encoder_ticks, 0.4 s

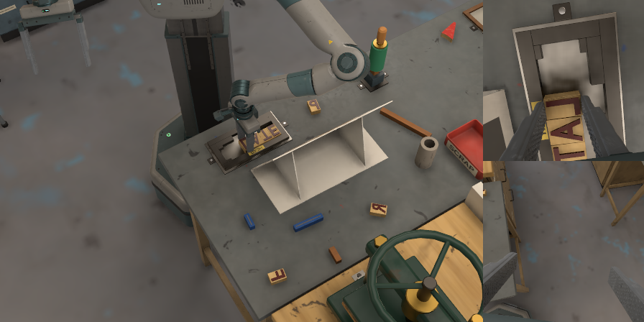R joints -9 129 34 135 -75 56 -124, 489 -278 1400, 52 9 -85, 17 -98 0, 128. L joints 70 42 -113 127 -126 72 -145, 391 190 886, 0 0 -100, -86 -52 0, 49. Torso joints 883. Base. Camera 1621 287 2682, -54 -5 -84, -2 100 -5
1951,3516,2435,3586,1197,2685,640,128,2839,2529,762,3493,611,2866,399,49,883,0,0,2048

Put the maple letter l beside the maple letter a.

1950,3517,2435,3586,1197,2685,640,128,2838,2536,760,3490,608,2861,392,39,883,0,0,2048
